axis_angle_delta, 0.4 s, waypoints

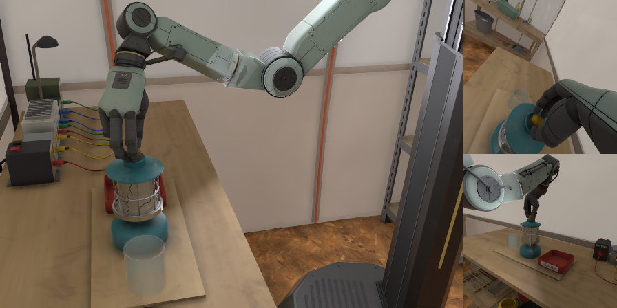R 651 298 240, 0 0 -100, 11 99 0, 26, tips 18 33 149, 31 77 149, 8 78 149, -13 52 68. Base. Camera 406 1183 698, 4 -89 -46, -100 -6 2

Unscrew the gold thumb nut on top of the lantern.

position: -0.1 0.0 0.0; rotation: 0.00 0.00 -1.00 37.6; gripper: 3.2; thumb: 0.1 -0.2 0.0; index: 0.0 0.5 0.0; middle: 0.0 0.3 0.0; ring: 0.0 -0.3 1.1
base: 0.0 0.0 0.0
